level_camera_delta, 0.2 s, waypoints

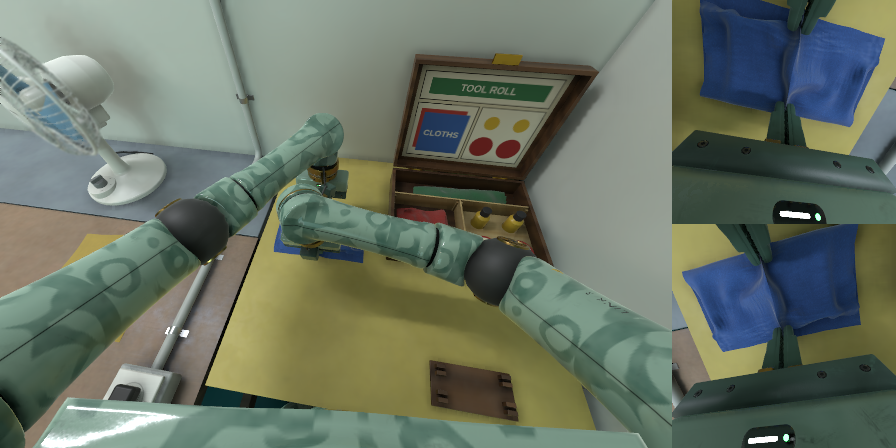R -41 522 307, 4 96 27, 99 0 -15, 3. L -32 523 407, -2 99 -14, -99 0 14, 2. Base. Head 3 54. Camera 1328, 0 81 58, 100 0 0

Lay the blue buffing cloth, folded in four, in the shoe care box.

R500489500500500500497 L500490500500500500498 B500500500 E501500
